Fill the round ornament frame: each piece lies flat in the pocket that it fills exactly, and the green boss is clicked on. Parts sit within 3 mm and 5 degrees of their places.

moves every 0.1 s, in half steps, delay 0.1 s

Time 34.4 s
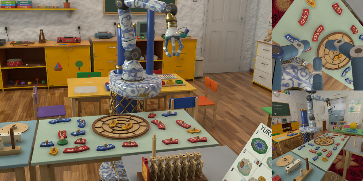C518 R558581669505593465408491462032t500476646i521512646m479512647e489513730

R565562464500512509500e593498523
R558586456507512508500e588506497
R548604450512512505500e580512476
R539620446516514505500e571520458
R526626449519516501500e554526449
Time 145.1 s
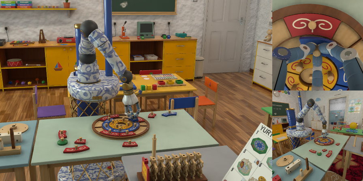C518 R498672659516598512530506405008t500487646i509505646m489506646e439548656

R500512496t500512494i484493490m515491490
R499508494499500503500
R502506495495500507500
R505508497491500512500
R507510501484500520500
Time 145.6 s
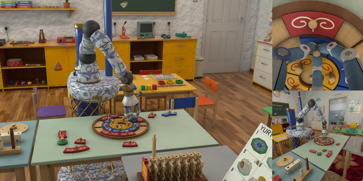C518 R498673659512599508530505405008t500487646i509505646m489506646e445548658

R511512503481502527500
R508508502486500519500
R503504498493500508500
hold
R503504496
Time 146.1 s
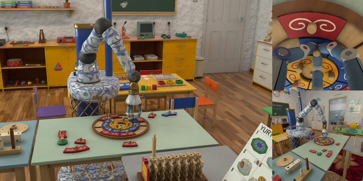C518 R499674660499600498529499404008t500487646i509506646m489506646e457545665

Rt500509495i488494493m511493493
R503506496t500503499i496498498m504498498
Rt500499500i501500500m499500500
Rt500499500i501501500m499501500
Rt500498500i501501500m499501500
Rt500498500i501501500m498501500
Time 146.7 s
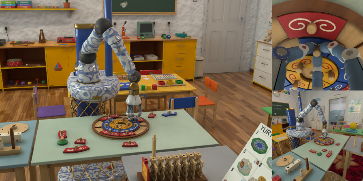C518 R499675660499600498529499404013t500484646i512507647m488507646e458546665

R503504496t500498500i502501500m498501500
R503500496
R503486496t500493500i508505500m493504500
R503472498502500499500t500494500m493504500
R511464503502504499500
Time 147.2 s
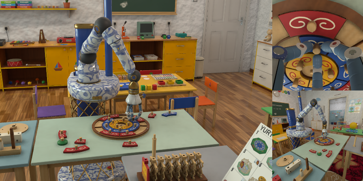C518 R499671660499600499529499404026t500478646i518510647m482510646e455543666

R520466507502510499500t500498500i503502500
R541480520502524499500
R565496534502542499500m499501500e539484540
R589502549500558500500e562494550
R605504560500568500500
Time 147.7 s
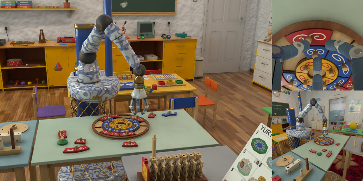C518 R512666667500600500499500400032t500476646i520512647m479512646e462542671

R612504565500572500500
R617504565500574500500
R615504566500574500500
R612506565499572498500
R604510559499566498500
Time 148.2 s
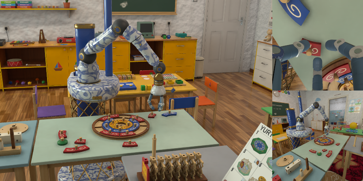C518 R544667687500600500432500427032t500476646i520512647m479512646e484549687

R589514549499558498500e551524563
R565514534499542498500
R540514521499526498500
R518510508
R507506501500502500500
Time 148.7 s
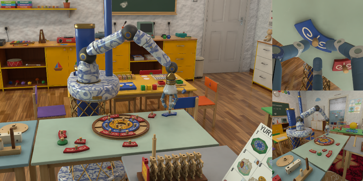C518 R556669695500600500414500448032t500476646i520512647m479512646e494557695

hold
hold
R502512499t500502500i498498500m502499500
R503520501500498500500t500504500i496497500m504498500
R503528501
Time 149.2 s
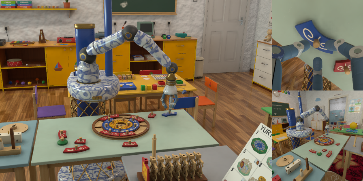C518 R556671695500600500415500448027t500479646i518510647m481511646e494558695

R503530501500498500500t500504500i496498500m504498500
R502526499t500504500i496498500m504498500
R502520499t500504500i496498500m504498500
R502516499t500504500i495497500m504498500
R503510498t500504500i495497500m504498500
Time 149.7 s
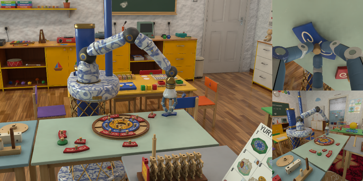C518 R555676695500600500415500447014t500485646i512507647m487508646e496561695

Rt500504500i495497500m504497500
Rt500499500i500500499m504497500
Ri500500499m502499500
Rt500505498i492495496m505497497
Rt500510496i487492494m510494494
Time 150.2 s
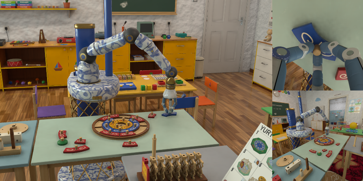C518 R556676695500600500415500447011t500485646i511506647m489506647e496561695

Rt500511496i487492493m511494493
R504504500
Rt500509496
R503504501
hold
hold
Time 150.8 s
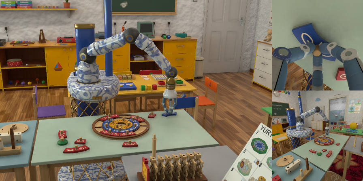C518 R556676695500600500415500447009t500486647i509506647m490506646e496561695

hold
R503492498
R501476497
R490462494500502500500
R475452489501504502500
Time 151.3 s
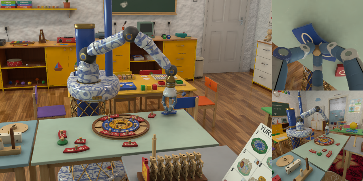C518 R554669695501600500415500448008t500486647i509506647m490506646e494557695

R449456478501508502500
R422468468501512502500t500510495i487492492e443424500
R401486459501516502500t500511494i486491491m512493492
R389498454501518502500t500512494i484490490m514492492
R382502454501518502500t500513493i484490489m515492491
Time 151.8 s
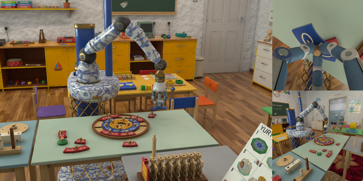C518 R532663687501600500409501458008t500487646i509506646m490506646e480542691

R381502455501518502500
R382504454501518502500t500511495i486491491m512493493
R384504453501518502500t500512494i485490490m514492492e436456500
R384504453504518503500t500511495i486491492m512493493e431462491
R387504454508518502500t500510495i488492492m511494494
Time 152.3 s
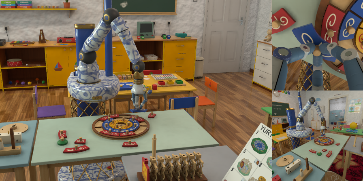C518 R500663675501600501403501474008t500487646i509506646m490506646e463532685

R404506460515516503500
R425510469520512503500
R453520478523506503500t499509495i489492493m510495494
R476530486522502502500
R493530492517502502500
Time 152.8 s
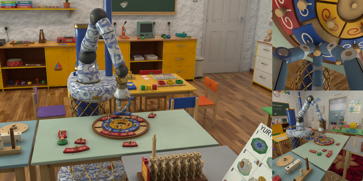C518 R481667668500598518401503483008t500486646i509506646m490506646e449535671

R500524496512502500500
R503516498505500502500
hold
R503504498500500500500
hold
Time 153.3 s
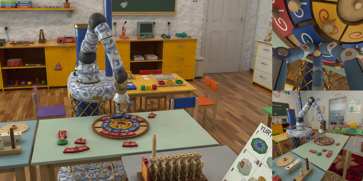C518 R481670668500597523401504484008t500486646i509506646m490506646e449539667

hold
R503512498497496499500
R503520498496494500500
R503518496497496499500
R503512494497498499500
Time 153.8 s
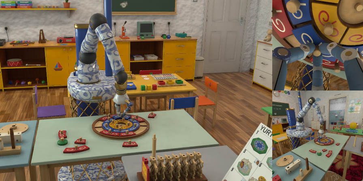C518 R481673668500598521402504481008t500486646i509506646m490506646e450540667

R503508494491500500500
R503506498482500501500t499509496i488492493m509495495
R501510506470500501500
R501514511463500500500
R504510507475500500500t499510495m511495494
